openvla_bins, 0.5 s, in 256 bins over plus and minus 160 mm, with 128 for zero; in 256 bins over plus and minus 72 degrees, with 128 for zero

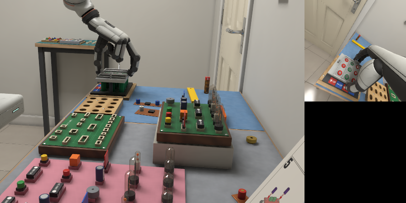R -138 -118 1181, -4 95 31, 100 6 -7, 100, tips 21 6 177, 33 127 178, 9 128 178, -14 61 80, -31 60 72. Base. Camera 338, 4 -95 -31

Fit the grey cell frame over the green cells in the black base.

128 128 128 128 128 128 211 128 121 128 128 135 128 128 134 128 128 128 131 127 128 130 128 128 128
